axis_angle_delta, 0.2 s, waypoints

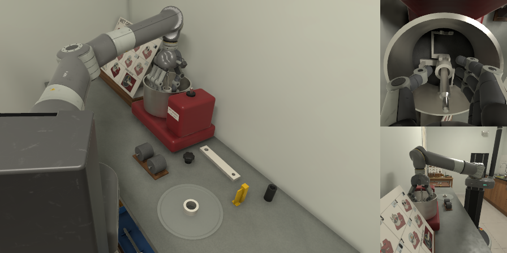R 680 -303 167, -3 0 -100, -46 89 1, 54, tips 0 -39 176, 30 36 178, 0 38 178, -30 37 178. Base. Camera -336 -137 691, 79 -23 -57, -20 -97 12

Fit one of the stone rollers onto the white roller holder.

position: 0.0 0.0 0.3; gripper: 5.8; thumb: 0.0 -0.4 0.0; index: 0.0 0.4 0.0; middle: 0.0 0.3 0.0; ring: 0.0 0.4 0.0
base: 0.0 0.0 0.0
